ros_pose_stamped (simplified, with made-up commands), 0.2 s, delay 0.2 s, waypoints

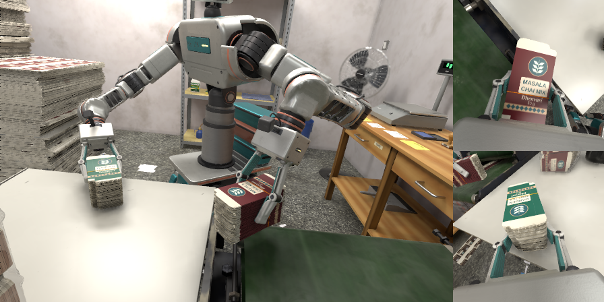R 596 279 26, 6 87 -50, 100 -6 0, 75. L 363 678 100, 44 4 -90, 7 -100 -1, 75. Camera 673 1030 413, -52 -76 -38, -84 53 9
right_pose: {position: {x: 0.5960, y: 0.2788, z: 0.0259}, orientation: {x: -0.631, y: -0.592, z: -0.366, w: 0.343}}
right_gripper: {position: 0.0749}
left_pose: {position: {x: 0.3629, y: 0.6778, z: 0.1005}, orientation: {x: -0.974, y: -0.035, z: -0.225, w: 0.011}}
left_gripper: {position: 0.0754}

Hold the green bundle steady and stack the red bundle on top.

right_pose: {position: {x: 0.5959, y: 0.2787, z: 0.0258}, orientation: {x: -0.631, y: -0.593, z: -0.366, w: 0.342}}
right_gripper: {position: 0.0653}
left_pose: {position: {x: 0.4241, y: 0.5908, z: 0.1559}, orientation: {x: -0.972, y: -0.074, z: -0.225, w: 0.017}}
left_gripper: {position: 0.0659}
